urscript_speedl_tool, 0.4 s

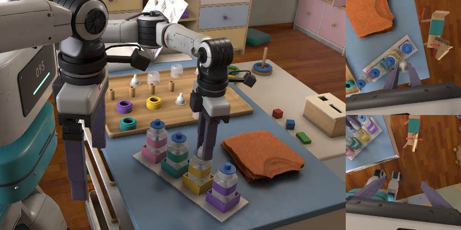R -118 437 546, 0 100 0, -6 0 -100, 128. L 108 591 813, 0 100 1, 25 1 -97, 30. Base. Camera 760, 3 52 85, 100 -5 0

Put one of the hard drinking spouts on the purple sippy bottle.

speedl(in_tool([0.000, 0.000, 0.000, 0.00, 0.00, 0.00]), a=5) # right
rq_move(0) # right
speedl(in_tool([0.003, 0.045, 0.004, 0.00, -0.02, -0.01]), a=5) # left
rq_move(215) # left
set_base([0.000, 0.000, 0.000])
